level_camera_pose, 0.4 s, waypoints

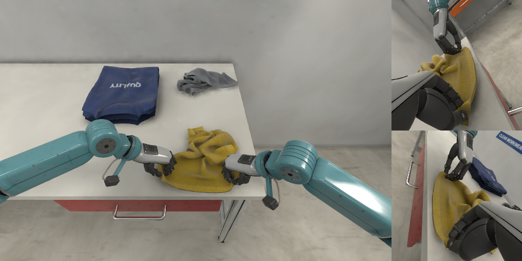R 114 523 259, 0 100 0, -76 0 64, 0, tips 16 42 122, 21 56 124, 4 58 124. L -104 523 283, 0 100 0, -95 0 -31, 5, tips 16 -38 122, 20 -58 124, 4 -60 124. Base. Head 0 49. Camera 1340, 0 75 66, 100 0 0
R528631315500600500424500564000t500500500i500500500m500500500 L474631321500600500405500469005t500500500i500500500m500500500 B500500500 E500500

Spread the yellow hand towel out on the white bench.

R528626316500600500424500564000t500501500i499498499m500498500 L474626321500600500408500462000t500496499i500504500
